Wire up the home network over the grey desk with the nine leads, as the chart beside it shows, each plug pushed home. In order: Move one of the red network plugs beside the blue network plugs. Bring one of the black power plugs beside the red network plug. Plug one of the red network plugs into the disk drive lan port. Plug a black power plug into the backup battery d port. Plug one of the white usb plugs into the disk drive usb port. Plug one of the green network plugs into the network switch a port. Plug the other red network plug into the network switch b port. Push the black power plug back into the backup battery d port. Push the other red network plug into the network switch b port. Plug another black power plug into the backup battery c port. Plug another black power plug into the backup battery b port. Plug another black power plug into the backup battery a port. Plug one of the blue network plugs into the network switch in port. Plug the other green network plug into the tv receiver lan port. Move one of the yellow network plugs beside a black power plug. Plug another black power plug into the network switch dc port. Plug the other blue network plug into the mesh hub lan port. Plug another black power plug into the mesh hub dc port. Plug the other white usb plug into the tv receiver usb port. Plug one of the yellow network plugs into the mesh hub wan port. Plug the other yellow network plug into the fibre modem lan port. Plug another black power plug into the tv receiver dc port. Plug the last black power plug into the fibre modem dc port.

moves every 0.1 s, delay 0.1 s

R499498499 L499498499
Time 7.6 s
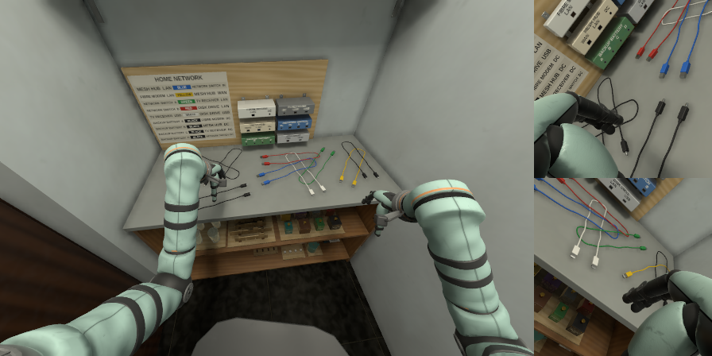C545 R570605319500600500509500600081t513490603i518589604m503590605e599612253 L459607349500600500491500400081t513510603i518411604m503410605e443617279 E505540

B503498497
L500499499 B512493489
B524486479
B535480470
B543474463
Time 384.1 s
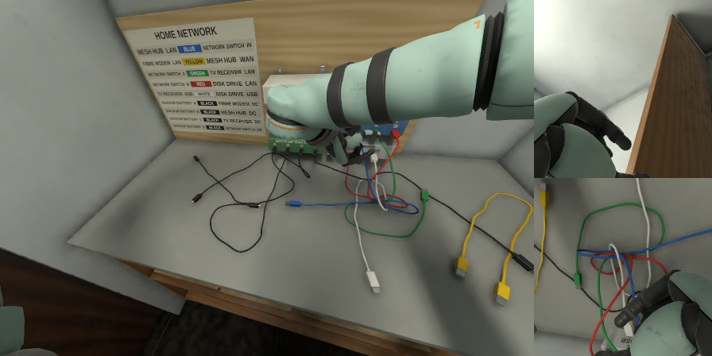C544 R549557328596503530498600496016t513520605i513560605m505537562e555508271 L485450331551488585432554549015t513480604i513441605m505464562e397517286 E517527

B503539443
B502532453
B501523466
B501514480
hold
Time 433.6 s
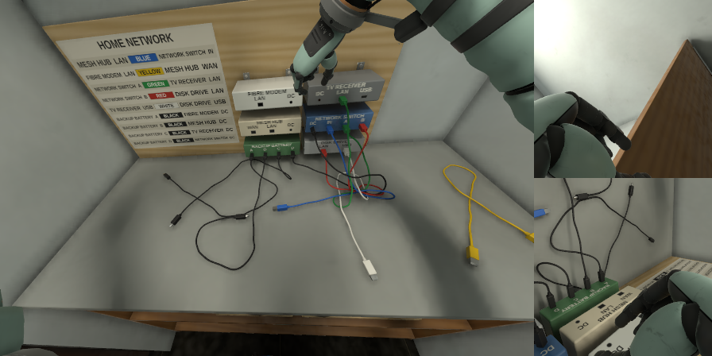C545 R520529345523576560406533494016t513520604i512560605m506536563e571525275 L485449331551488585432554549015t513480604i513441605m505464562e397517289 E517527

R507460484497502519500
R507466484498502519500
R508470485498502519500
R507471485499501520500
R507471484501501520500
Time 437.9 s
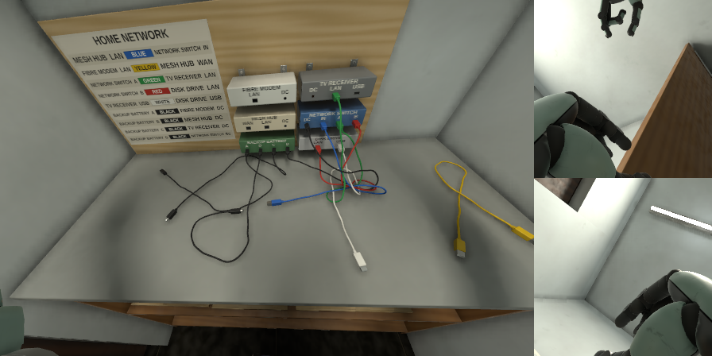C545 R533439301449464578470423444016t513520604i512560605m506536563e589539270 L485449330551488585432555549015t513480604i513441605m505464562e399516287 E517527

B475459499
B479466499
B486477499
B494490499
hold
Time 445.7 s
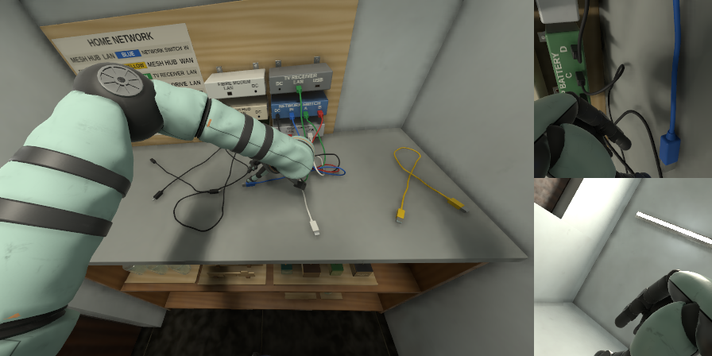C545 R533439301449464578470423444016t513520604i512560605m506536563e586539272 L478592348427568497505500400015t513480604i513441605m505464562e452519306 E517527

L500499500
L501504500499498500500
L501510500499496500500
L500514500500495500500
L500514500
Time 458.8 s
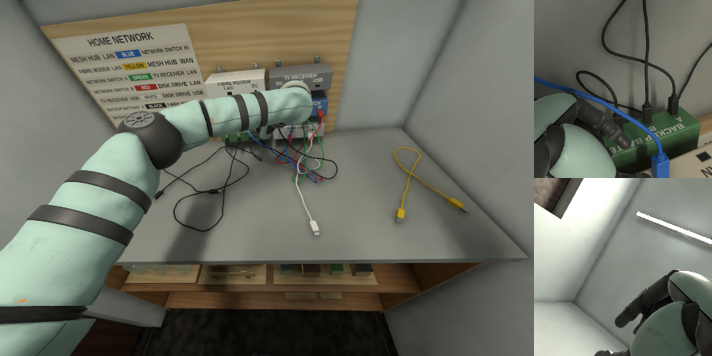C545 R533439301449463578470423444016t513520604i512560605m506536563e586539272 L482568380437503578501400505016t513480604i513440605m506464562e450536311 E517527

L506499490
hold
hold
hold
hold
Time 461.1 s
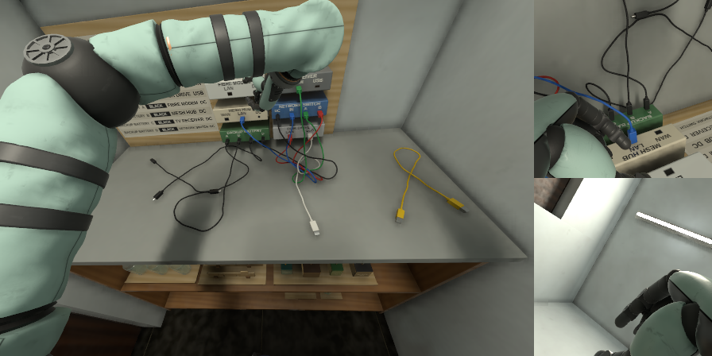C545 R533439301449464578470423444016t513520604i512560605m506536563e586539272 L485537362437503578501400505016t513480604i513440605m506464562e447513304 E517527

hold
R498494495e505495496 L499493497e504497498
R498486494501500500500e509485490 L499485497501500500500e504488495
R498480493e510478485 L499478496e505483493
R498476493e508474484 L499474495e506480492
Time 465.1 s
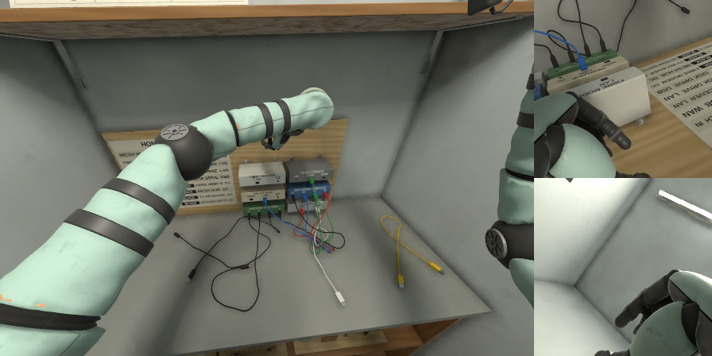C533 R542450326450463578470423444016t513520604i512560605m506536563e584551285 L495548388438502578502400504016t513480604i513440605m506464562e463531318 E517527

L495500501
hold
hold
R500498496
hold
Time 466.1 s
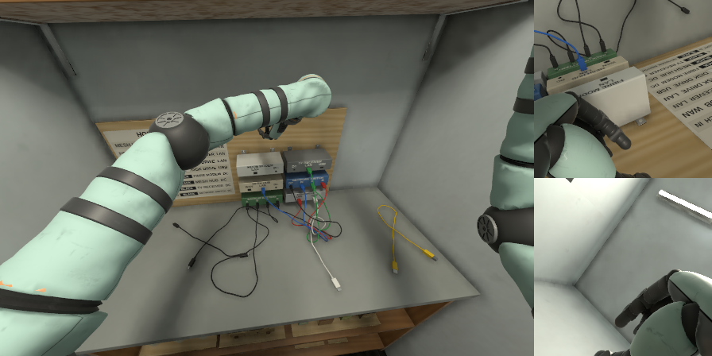C538 R540449328448464577471423444016t513520604i512560605m506536563e583549287 L492547389437503577501400505016t513480604i513440605m506464562e462529318 E516532

E483579
E488556
hold
hold
hold
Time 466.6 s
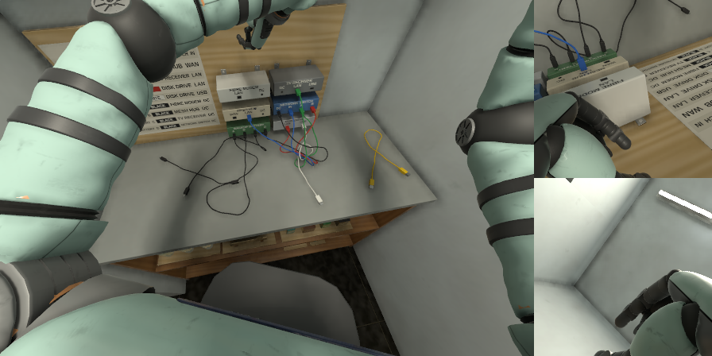C556 R533443334443463574475423442016t513520604i512560605m506536563e579543296 L480541392431503573501400505016t513480604i513440605m506464562e456523319 E512551

hold
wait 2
L499502490499502496500
L498507480497503491500
L495512470494505485500
L494516463491508481500
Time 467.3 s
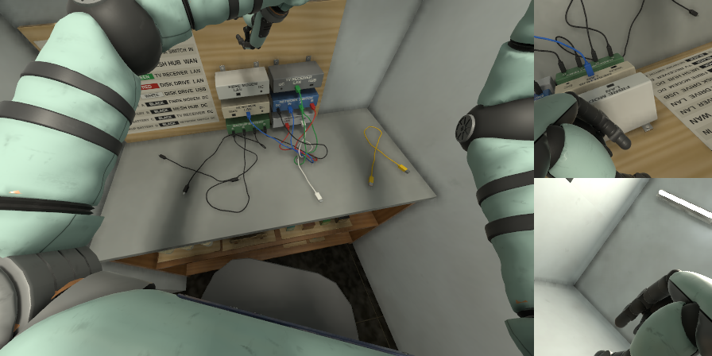C557 R533443335443463573475423442016t513520604i512560605m506536563e579543297 L480543388434508574495400507016t513480604i513440605m506464562e450522319 E512551

L491523461489510479500
L488529462488510478500
L485535466486511478500
L483539469485513479500
L482541470486514479500
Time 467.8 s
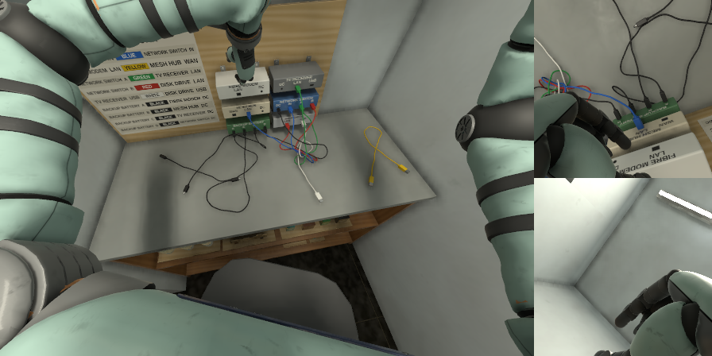C557 R533443335443463573475423442016t513520604i512560605m506536563e579543297 L476559368460545580462413530016t513480604i513440605m506464562e420527318 E512551

L482541470485514480500
L482541471484516481500
L483543473485517481500
L485544477485517481500
L488546482484518482500
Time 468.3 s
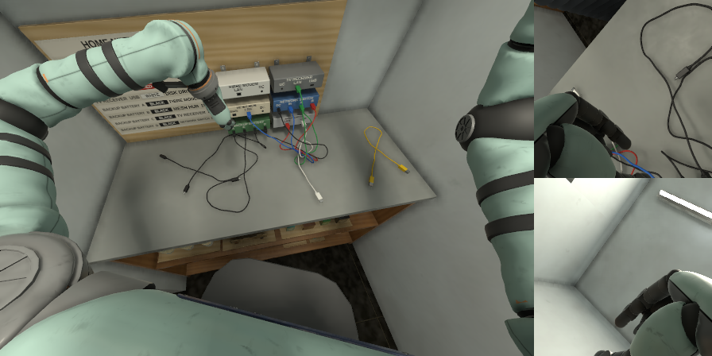C557 R533443335443464573475423442016t513520604i512560605m506536563e579543297 L468584352504573568448443564016t513480604i513440605m506464562e394545305 E512551

L490548487484520483500
L492550491485520484500
L494552493485521485500
L495552494485521486500
L496548496488519489500
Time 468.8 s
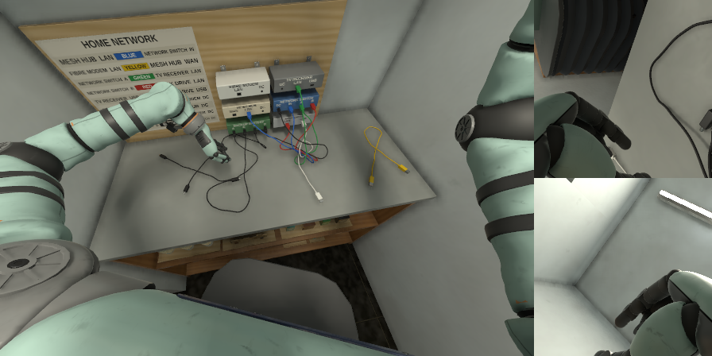C557 R533443335443464574475423442016t513520604i512560605m506536563e579543297 L464612345550580533466482593016t513480604i513440605m506464562e390566299 E512551

L498543497491515492500
L500533497495508496500
L500521498
L500509498
hold
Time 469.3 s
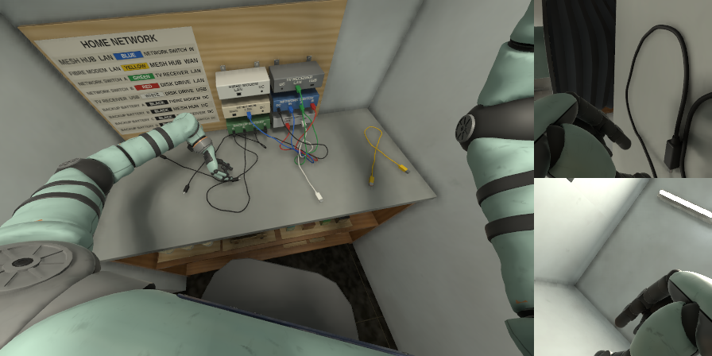C557 R533443335443464574475423442016t513520604i512560605m506536563e579543297 L463634343566575508487501599016t513480604i513440605m506464562e400580301 E512551

hold
hold
hold
hold
L501498499
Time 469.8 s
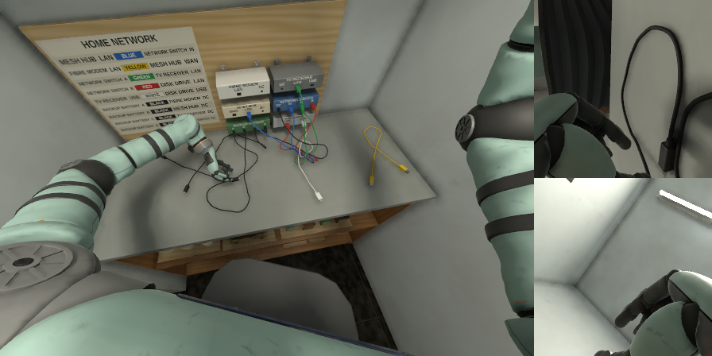C557 R533443335443464573475423442016t513520604i512560605m506536563e579543297 L463634343565575509487500599016t513480604i513440605m506464562e400580301 E512551

L501498500
hold
R501499498
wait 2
L507502498500496500500
L514505497500492500500
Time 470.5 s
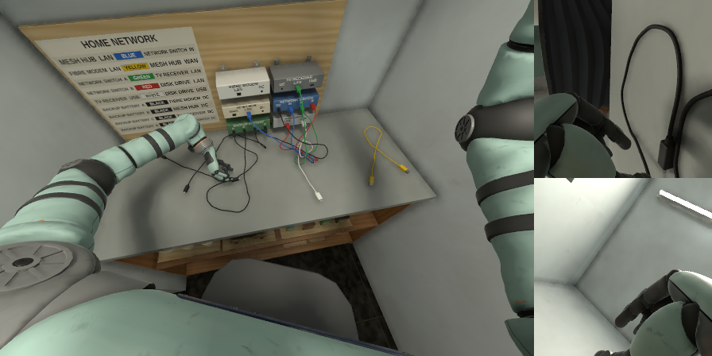C557 R533443335443464573475423442016t513520604i512560605m506536563e579543297 L463634343565575509487500599016t513480604i513440605m506464562e401580302 E512551

L518507497500490500500
L518509497500489500500
L512510497500492500500
L505510498
L501509499501499500500
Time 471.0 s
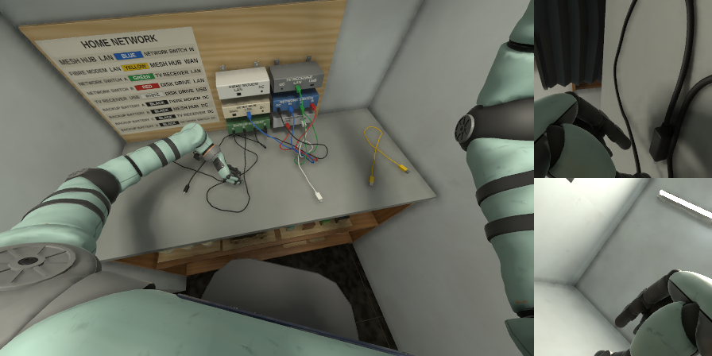C557 R533443335443464573475423442016t513520604i512560605m506536563e579543297 L471640343563576519470501595016t513480604i513440605m506464562e401585299 E512551

L499507500
L496503502e502498503
L493500503
L491499501
L489499497t503502501
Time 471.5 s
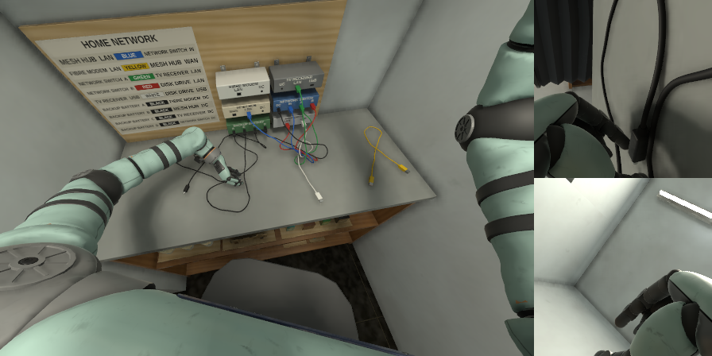C557 R533443335443464573475423442016t513520604i512560605m506536563e579543297 L470643344563575520469500595015t510479604i513440605m506464562e402586299 E512551

L489499495
L490499495t504502501
L493499497
Lt505501500
Lt505500500
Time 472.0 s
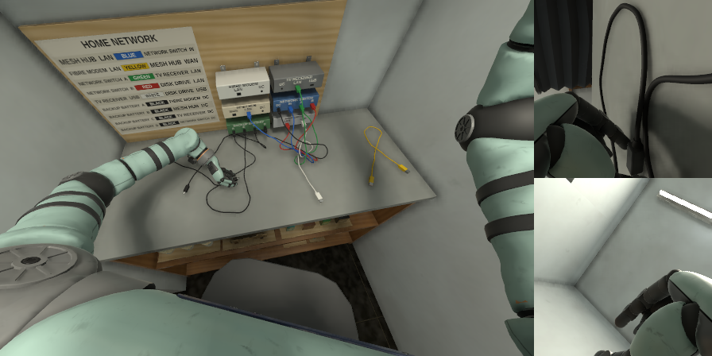C557 R533443335443464573475423442016t513520604i512560605m506536563e579543297 L465643343563575521469499595017t510481605i513440605m506464562e398585297 E512551

Lt506500500
L500499498
L500500498499498500500t506500500
L500500498499497500500t506499500
L499500498499498501500
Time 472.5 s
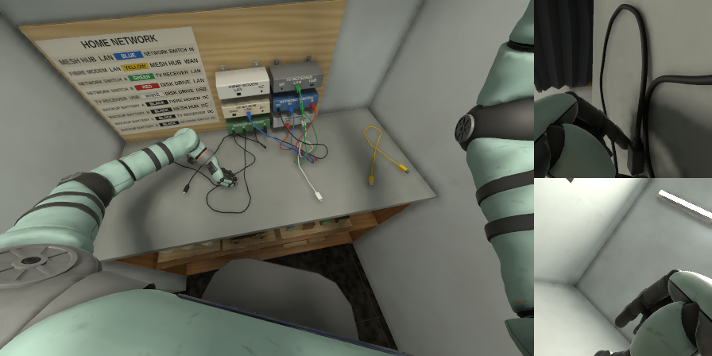C557 R533443335443464573475423442016t513520604i512560605m506536563e579543297 L464643343562575521468500595017t511482604i513440605m506464562e398585297 E512551

Lt507499500
hold
Lt507498500
Lt505496500i500502500
Lt502495500i500504500
L499501498t502495500
Lt502494500i500504500
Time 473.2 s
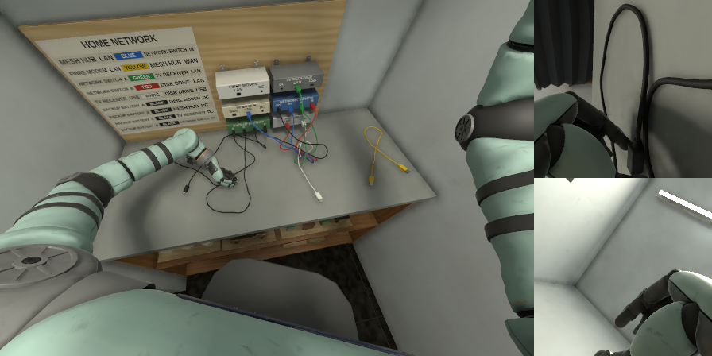C557 R533443335443464573475423442016t513520604i512560605m506536563e579543297 L464643343562576522467500594016t511481605i513442605m506464562e398585296 E512551

Lt502494500i500504500
L500501499500500500500t503494500i501505500
L500501499t502494500i501505500
L501501499500500500500t502494500i501506500
L501499499t501495500i501507500
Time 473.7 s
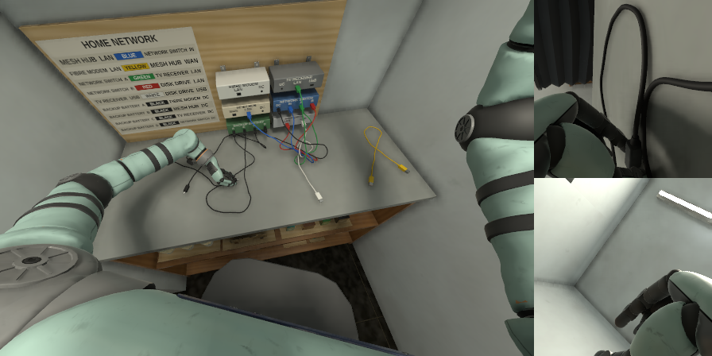C557 R533443335443463573475423442016t513520604i512560605m506536563e579543297 L464643343562576522466500594008t512474605i512444606m506464562e398585297 E512551

L500492500t501495500i501508500
L501482500500499500500t500495500i501509499
L503469501500495500500t501497499i501506498
L505460503500490500500t501492497i502509497m500500499
L507456506500483500500t501488495i502512495m500500497
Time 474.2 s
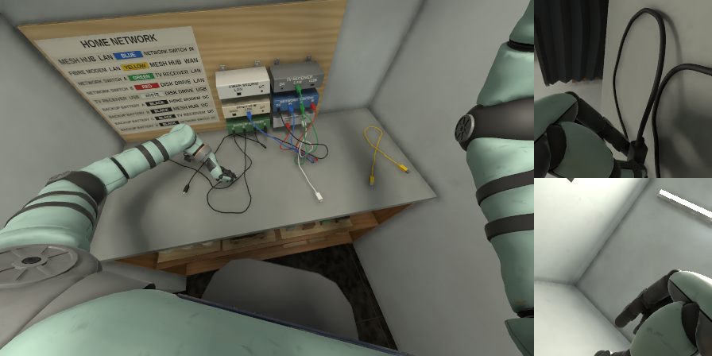C557 R533443335443464573475423442016t513520604i512560605m506536563e579543296 L465636343561576524463501593002t512471606i513450606m506464562e395582295 E512551

L510455508500477500500e483478495
L511454510500475499500m500500497e485475496
L511454511500475499500t502488496m500500497
L514457512500475500500
L517463513500475500500
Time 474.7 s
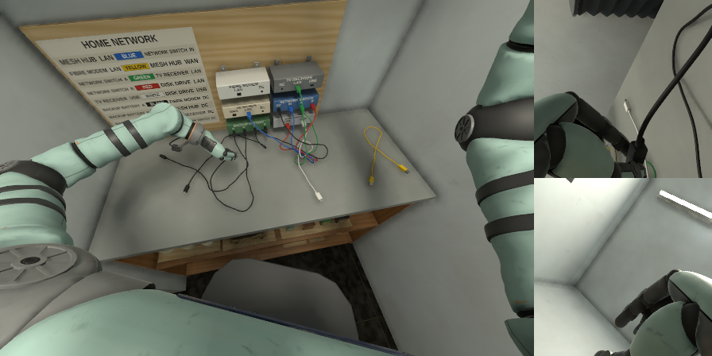C557 R533443335443464573475423442016t513520604i512560605m506536563e579543297 L469612349545576547428500570000t512470604i513451605m506464558e386569293 E512551

L522472517501475500500m500500497
L527482521501475500500
L532491524500475500500
L535497527500475500500m500499498
L535501529501474500500
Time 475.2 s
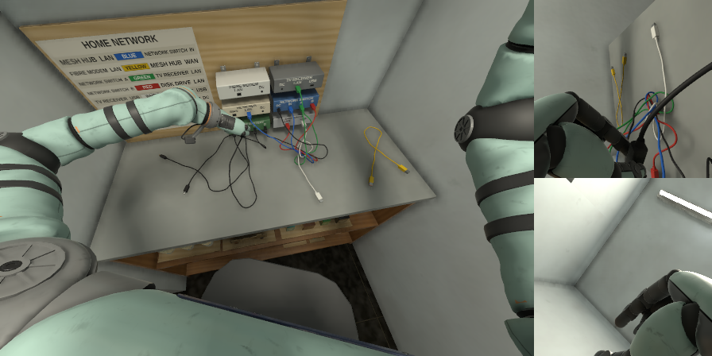C557 R533443335443464573475423442016t513520604i512560605m506536563e579543297 L481599361518577562404500528001t512470605i513451605m506463554e391559302 E512551

L533504530502474500500
L526509530502478500500
L519512528501482500500
L509514523501489501500
L501514518501496501500
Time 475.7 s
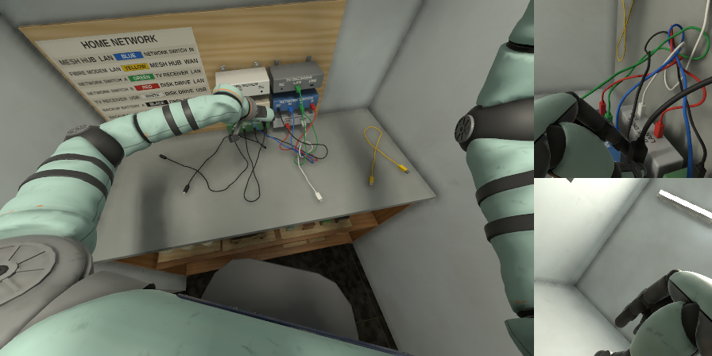C557 R533443335443464574475423442016t513520604i512560605m506536563e579543297 L495603378491576564401501485001t512470605i513451605m506462553e412568313 E512551

L498513514
L497510511
L498505506
hold
hold
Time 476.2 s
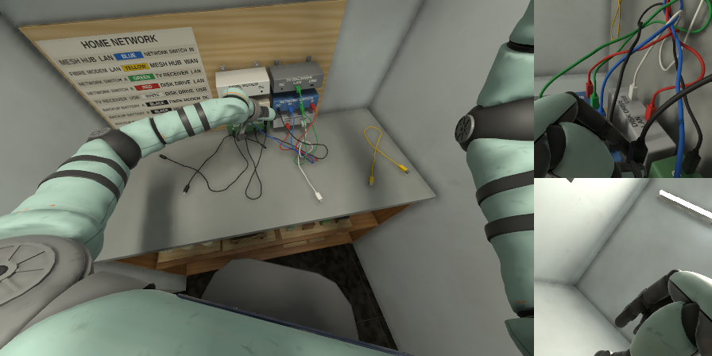C557 R533443335443464573475423442016t513520604i512560605m506536563e579543297 L495609386488576564402500482001t512470605i513451605m506462553e417571315 E512551

hold
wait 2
L500499498
L499499498
hold
hold
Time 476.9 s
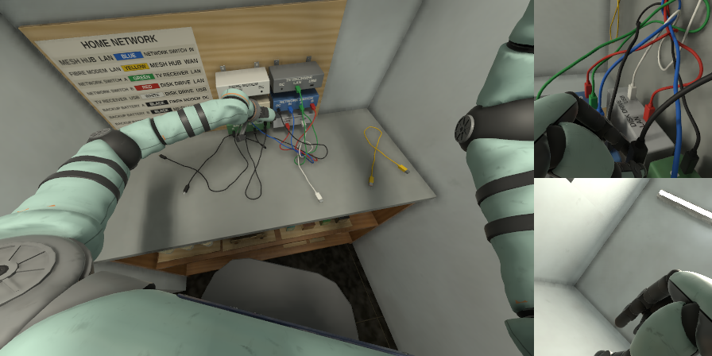C557 R533443335443464573475423442016t513520604i512560605m506536563e579543297 L495610385488576564402500482001t512470605i513451605m506462553e416571314 E512551

hold
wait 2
L500497505498499500500
L499495511496497499500
L498495513495496499500
L498495512496497499500
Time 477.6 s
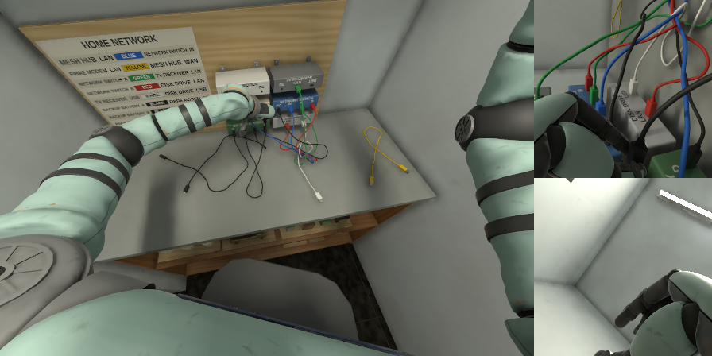C557 R533443335443464573475423442016t513520604i512560605m506536563e579543297 L495609389487579560402500479001t512470605i513451605m506462553e418570316 E512551

L498496509
L499497506500499500500
L499498503
L499498502
L500498501
